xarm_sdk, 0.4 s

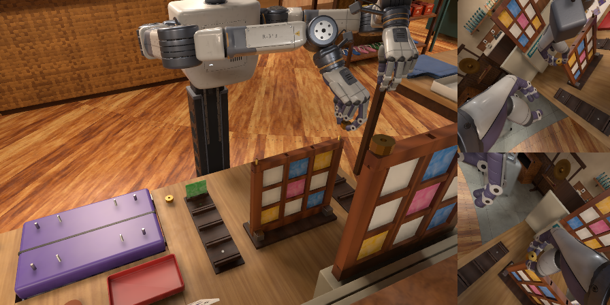R 616 125 296, -1 0 -100, 95 32 0, 15, tips 16 32 124, 24 62 126, 5 62 125, -10 42 56, -22 42 51. L 563 277 348, 0 0 -100, -91 42 0, 25, tips 15 -26 125, 24 -67 125, 6 -67 125, -10 -40 66, -21 -39 60. Base. Camera 1135 -393 719, -74 29 -60, 38 92 -3
right.set_servo_cartesian([615.9, 125.3, 296.3, -179.8, -0.3, 108.8])
right.set_gripper_position(132)
right.move_thumb(15.5, 31.7, 124.4)
right.move_index(24.3, 61.7, 126.0)
right.move_middle(5.5, 61.6, 125.3)
right.move_ring(-9.9, 42.0, 56.2)
right.move_little(-21.8, 41.9, 50.9)
left.set_servo_cartesian([563.3, 277.2, 347.9, -179.9, 0.0, -114.9])
left.set_gripper_position(225)
left.move_thumb(15.2, -26.3, 124.7)
left.move_index(23.9, -66.6, 125.3)
left.move_middle(6.2, -66.8, 125.2)
left.move_ring(-9.6, -40.5, 65.9)
left.move_little(-21.4, -39.2, 59.8)
base.move(0.0, 0.0, 0.0)

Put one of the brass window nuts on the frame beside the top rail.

right.set_servo_cartesian([630.0, 101.5, 298.6, -180.1, 0.0, 108.3])
right.set_gripper_position(1)
right.move_thumb(17.5, 53.2, 116.6)
right.move_index(21.8, 49.1, 121.9)
right.move_middle(6.2, 50.9, 120.5)
right.move_ring(-10.4, 41.4, 57.0)
right.move_little(-21.2, 41.2, 51.2)
left.set_servo_cartesian([563.1, 276.7, 348.2, -179.9, 0.0, -114.9])
left.set_gripper_position(224)
left.move_thumb(15.4, -25.5, 124.8)
left.move_index(24.0, -67.3, 125.3)
left.move_middle(6.2, -66.9, 125.2)
left.move_ring(-9.7, -40.5, 66.0)
left.move_little(-21.1, -39.2, 59.2)
base.move(0.1, -0.2, 0.0)
